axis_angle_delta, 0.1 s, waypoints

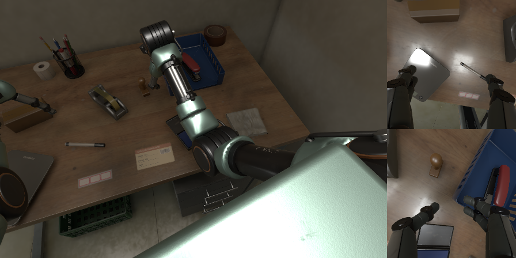R 661 -200 118, 35 -10 -93, 38 -89 24, 45, tips 0 -32 145, 12 31 146, -12 31 146. L 657 238 160, 0 0 -100, 0 -100 0, 126, tips 0 75 145, 12 -74 147, -12 -74 147. Camera 117 -33 647, 48 -26 -84, -47 -88 0

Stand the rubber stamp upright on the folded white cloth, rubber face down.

right position: 2.2 1.6 -0.2; rotation: 0.70 -0.34 -0.62 3.7; gripper: 4.6; thumb: 0.0 -0.1 0.0; index: 0.0 0.1 0.0; middle: 0.0 0.0 0.1
left position: 0.0 -0.1 0.0
